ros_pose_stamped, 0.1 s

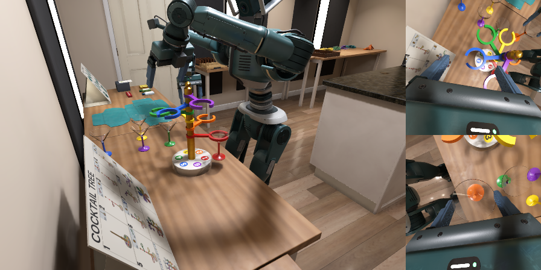R 333 -77 211, 3 25 -97, 99 -10 0, 85. L 542 237 404, 13 -48 -87, -97 -26 0, 100. Base. Camera 737 912 566, -38 -81 -46, -90 43 -2
right_pose: {position: {x: 0.3333, y: -0.0770, z: 0.2114}, orientation: {x: -0.736, y: -0.665, z: -0.097, w: 0.085}}
right_gripper: {position: 0.0854}
left_pose: {position: {x: 0.5417, y: 0.2373, z: 0.4041}, orientation: {x: 0.768, y: -0.588, z: 0.204, w: 0.155}}
left_gripper: {position: 0.1004}
base: {forward: 0.0000, left: 0.0000, turn_left: 0.000}

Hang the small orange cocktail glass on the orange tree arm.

right_pose: {position: {x: 0.2971, y: -0.0325, z: 0.2275}, orientation: {x: -0.721, y: -0.680, z: -0.094, w: 0.091}}
right_gripper: {position: 0.0806}
left_pose: {position: {x: 0.5419, y: 0.2372, z: 0.4038}, orientation: {x: 0.767, y: -0.588, z: 0.204, w: 0.155}}
